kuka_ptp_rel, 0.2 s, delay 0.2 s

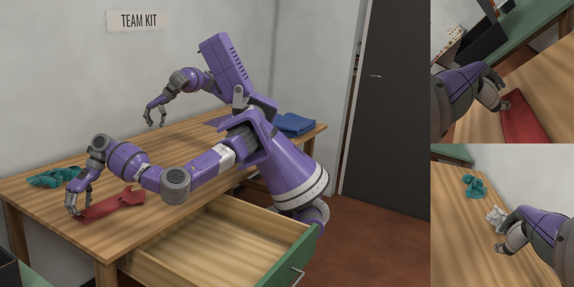R joints 147 38 -85 117 77 -87 72, 513 -61 984, 1 0 -100, 99 12 1, 31, tips 15 24 124, 21 70 125, 4 70 125, -12 70 122. L joints 96 60 -45 89 36 -102 76, 583 465 845, 0 0 -100, -42 -91 0, 36, tips 15 -21 124, 21 -72 126, 4 -72 125, -13 -72 121. Torso joints 263. Base. Camera -69 1446 1491, 19 -92 -35, -98 -21 3

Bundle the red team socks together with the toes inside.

R: GRIP(31.5)
L: PTP_REL {A1 -1.39, A2 0.05, A3 -0.04, A4 -0.14, A5 -0.33, A6 1.28, A7 0.62}
L: GRIP(35.8)
